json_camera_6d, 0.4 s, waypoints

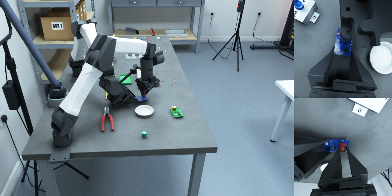R -16 -26 1241, 7 89 45, 82 -31 49, 18. L -59 2 1231, 55 56 61, 36 50 -79, 44. Camera 667, 1 -85 -53
{"right": {"position": [-0.016, -0.026, 1.241], "rotation": [-0.571, -0.335, 0.749, 0.818, -0.308, 0.486], "gripper": 0.018}, "left": {"position": [-0.059, 0.002, 1.231], "rotation": [0.750, -0.657, -0.071, 0.363, 0.500, -0.787], "gripper": 0.044}}

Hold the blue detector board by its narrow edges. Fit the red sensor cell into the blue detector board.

{"right": {"position": [-0.016, -0.023, 1.243], "rotation": [-0.571, -0.337, 0.748, 0.818, -0.306, 0.487], "gripper": 0.008}, "left": {"position": [-0.059, 0.002, 1.231], "rotation": [0.750, -0.658, -0.069, 0.364, 0.498, -0.787], "gripper": 0.041}}
